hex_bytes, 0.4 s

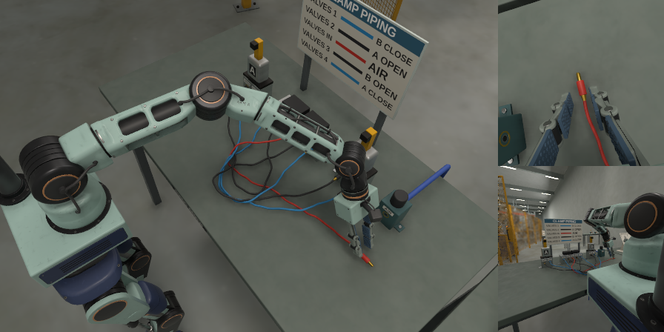R 309 960 435, 26 90 -34, -80 0 -60, 30. Base. Camera 1008, 0 81 59, 100 0 0

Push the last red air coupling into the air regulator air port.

81581E917800800800C93800800800
